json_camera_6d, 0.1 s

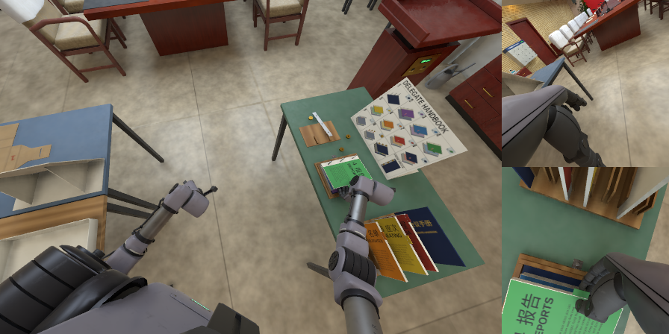R 490 94 854, 8 -49 87, -6 87 49, 15, tips 15 32 124, 22 61 125, 5 63 125, -12 62 121, -32 67 109. L -249 119 821, 4 34 94, 72 64 -26, 96, tips 15 12 123, 26 -105 124, 5 -106 125, -16 -106 122, -40 -102 103. Base. Camera 878, 0 -39 -92
{"right": {"position": [0.490, 0.094, 0.854], "rotation": [0.995, 0.089, -0.042, -0.057, 0.869, 0.492], "gripper": 0.015, "thumb": [0.015, 0.032, 0.124], "index": [0.022, 0.061, 0.125], "middle": [0.005, 0.063, 0.125], "ring": [-0.012, 0.062, 0.121], "little": [-0.032, 0.067, 0.109]}, "left": {"position": [-0.249, 0.119, 0.821], "rotation": [0.693, -0.688, 0.216, 0.720, 0.642, -0.263], "gripper": 0.096, "thumb": [0.015, 0.012, 0.123], "index": [0.026, -0.105, 0.124], "middle": [0.005, -0.106, 0.125], "ring": [-0.016, -0.106, 0.122], "little": [-0.040, -0.102, 0.103]}, "base": [0.000, 0.000, 0.000]}

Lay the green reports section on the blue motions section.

{"right": {"position": [0.489, 0.108, 0.822], "rotation": [0.998, 0.003, -0.065, 0.026, 0.896, 0.444], "gripper": 0.017, "thumb": [0.015, 0.031, 0.124], "index": [0.022, 0.061, 0.125], "middle": [0.005, 0.065, 0.126], "ring": [-0.012, 0.062, 0.121], "little": [-0.032, 0.065, 0.109]}, "left": {"position": [-0.249, 0.119, 0.821], "rotation": [0.693, -0.688, 0.216, 0.720, 0.643, -0.262], "gripper": 0.096, "thumb": [0.015, 0.012, 0.123], "index": [0.026, -0.105, 0.124], "middle": [0.005, -0.106, 0.125], "ring": [-0.016, -0.106, 0.122], "little": [-0.040, -0.102, 0.103]}, "base": [0.000, 0.000, 0.000]}
